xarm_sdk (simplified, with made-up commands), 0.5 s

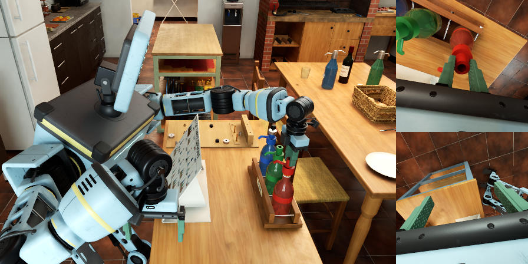R 421 -298 359, 0 -1 -100, -94 -34 0, 110. L 668 257 276, 1 0 -100, 57 -82 0, 24. Base. Camera 699 -749 941, -31 80 -50, 93 37 2
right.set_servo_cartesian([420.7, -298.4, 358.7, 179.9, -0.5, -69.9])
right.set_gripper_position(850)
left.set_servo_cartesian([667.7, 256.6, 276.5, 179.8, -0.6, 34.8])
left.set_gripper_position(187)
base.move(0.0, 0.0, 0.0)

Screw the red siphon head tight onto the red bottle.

right.set_servo_cartesian([420.7, -298.3, 358.9, 179.9, -0.5, -69.9])
left.set_servo_cartesian([667.4, 255.5, 265.7, 179.6, -0.1, 49.9])
left.set_gripper_position(2)
base.move(0.0, 0.1, 0.0)
